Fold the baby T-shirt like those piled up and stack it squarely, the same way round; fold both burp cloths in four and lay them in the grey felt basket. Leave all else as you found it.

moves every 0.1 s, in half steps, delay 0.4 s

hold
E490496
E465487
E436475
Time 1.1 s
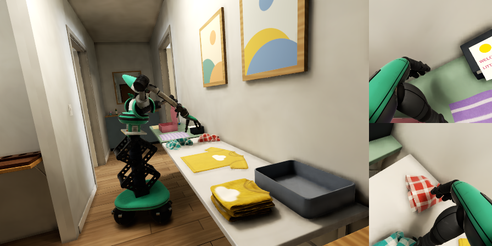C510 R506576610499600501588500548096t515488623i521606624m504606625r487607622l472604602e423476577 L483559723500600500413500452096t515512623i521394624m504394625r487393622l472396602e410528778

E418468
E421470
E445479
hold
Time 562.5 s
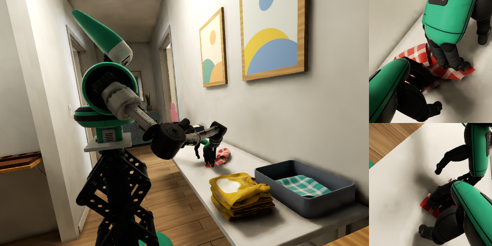C510 R525597478501600496469504595038t515520624i521574625m504573626r488574622l472576610e484539392 L518597504496600500400496498038t515480624i521427625m504426625r487426622l473425609e429548557

hold
R500502500 L500502500
L500504500
R498504499 L500504500
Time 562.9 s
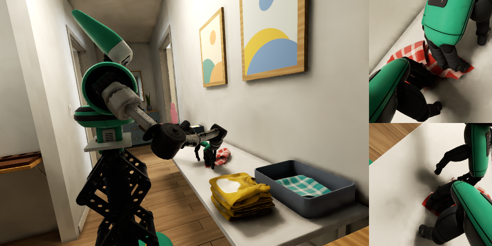C510 R525599478501600496469504595038t515520624i521574625m504573626r488574622l472576610e484539393 L518599504496600500400496498038t515480624i521427625m504426625r487426622l473425609e428549556

R498504499 L500504500
R500504500 L500504500
R500504500 L500504500
R501504498m500501500
hold
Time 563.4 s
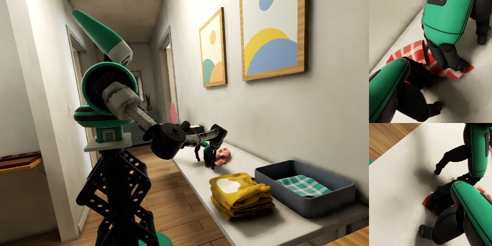C510 R525600478501600496469504595038t515520624i521574625m504573626r488574622l472576610e484540393 L518600504496600500400496498038t515480624i521427625m504426625r487426622l473425609e428549556

Lm501500500
Rm500501500
L497502501
R499504496 L496502505500506500500i500499501
R498504493 L492504510500510500500
R496504488 L489504515500516500500i500500501
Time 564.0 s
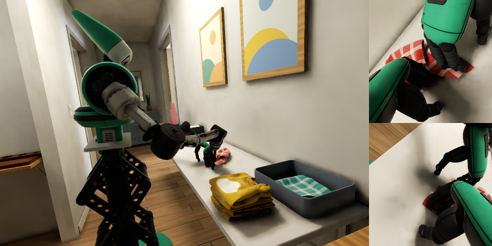C510 R525600478502600496469504595038t515520624i521573625m504573625r488574622l472576610e484540393 L518601504496600500400496498038t515480624i521427625m504427625r487426622l473425609e428549556

R494504485i500499501 L485504520499520502500
R494504485 L482504522501522503500
R495504484 L482504523501522503500m499500500
R493504483 L482504523501524503500i500502499
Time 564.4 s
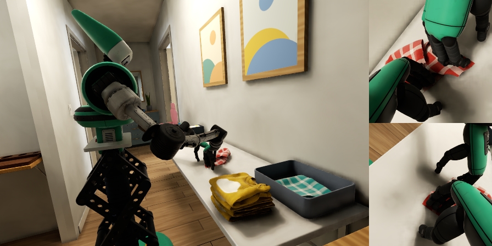C510 R524600477502600497469504595039t515520624i521574625m504574625r488574622l472576610e483540392 L517601505497600500400497503039t515480624i521426626m505427625r487426622l473425609e427548558

R493504483 L482504522499524502500
R495504484 L482504522500522500500i500502499
R495504484i500500499 L484504522500522500500
R492504485 L484502522501522503500
